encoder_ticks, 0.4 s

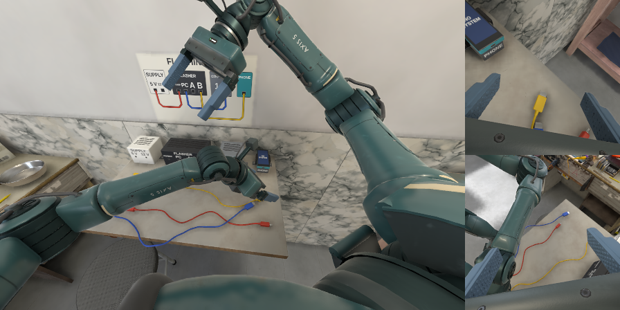R joints 91 41 -53 95 -57 89 -52, 426 -86 336, -8 73 -68, 90 34 26, 110. L joints 74 -3 -85 93 -111 51 7, 352 -253 71, 2 -72 -70, -100 -4 1, 105. Torso joints 326. Base. Head -25 39. Camera 107 -37 440, 70 -33 -63, -43 -90 0
3084,2517,1448,3128,1405,3056,1456,110,2884,2019,1081,3102,785,2626,2131,105,326,0,0,2048,1761,2491

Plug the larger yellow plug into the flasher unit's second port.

3084,2517,1448,3128,1405,3056,1456,110,2852,2023,1053,3099,750,2600,2132,47,325,0,0,2048,1761,2491
